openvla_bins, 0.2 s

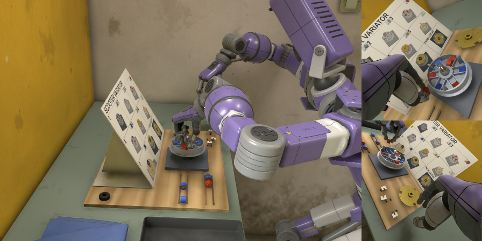R 113 -88 1468, -2 91 40, -88 18 -45, 29, tips 15 25 124, 23 69 126, 6 69 125, -10 40 66. L 15 70 1192, -8 93 37, 82 27 -51, 2, tips 15 -33 124, 16 -57 126, 7 -44 64, -10 -42 56. Base. Camera 657, 2 -92 -40

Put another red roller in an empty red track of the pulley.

128 128 128 128 128 128 76 128 128 128 128 128 128 128 128 128 128 128 128 123 113 142 123 152 143 0 128 128 128 128 128 128 128 128 128 128 128 128 128 128 128
